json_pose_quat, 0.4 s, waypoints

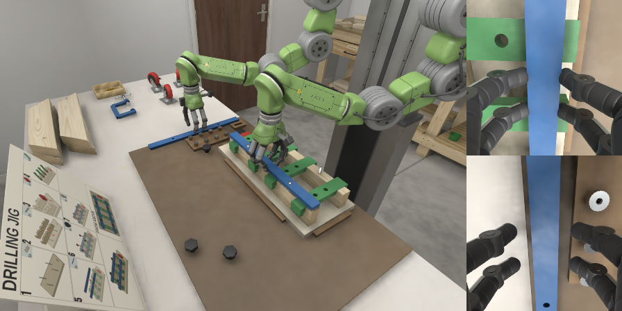R 494 -392 911, 0 0 -100, -1 100 0, 47, tips 19 -32 146, 18 32 146, -18 32 146, -18 -32 147. L 435 16 968, -1 0 -100, 100 0 -1, 23, tips 19 19 145, 18 -20 146, -18 -20 145, -18 19 145. Base. Camera 845 506 1481, -40 -68 -61, -86 52 -1
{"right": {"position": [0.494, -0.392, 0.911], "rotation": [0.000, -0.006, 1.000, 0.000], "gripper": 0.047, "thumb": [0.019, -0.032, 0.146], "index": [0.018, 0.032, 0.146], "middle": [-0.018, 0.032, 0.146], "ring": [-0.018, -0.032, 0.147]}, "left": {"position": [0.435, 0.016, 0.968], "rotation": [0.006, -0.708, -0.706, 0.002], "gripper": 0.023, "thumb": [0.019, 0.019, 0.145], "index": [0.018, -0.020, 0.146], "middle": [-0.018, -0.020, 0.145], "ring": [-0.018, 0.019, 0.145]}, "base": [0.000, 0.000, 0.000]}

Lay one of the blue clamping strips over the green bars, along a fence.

{"right": {"position": [0.494, -0.393, 0.912], "rotation": [0.000, -0.006, 1.000, -0.001], "gripper": 0.048, "thumb": [0.019, -0.031, 0.146], "index": [0.018, 0.033, 0.146]}, "left": {"position": [0.435, 0.017, 0.961], "rotation": [0.001, -0.708, -0.706, -0.001], "gripper": 0.008, "thumb": [0.018, -0.010, 0.130], "index": [0.018, 0.022, 0.121], "middle": [-0.018, 0.021, 0.121], "ring": [-0.018, -0.021, 0.121]}, "base": [-0.001, -0.001, 0.000]}
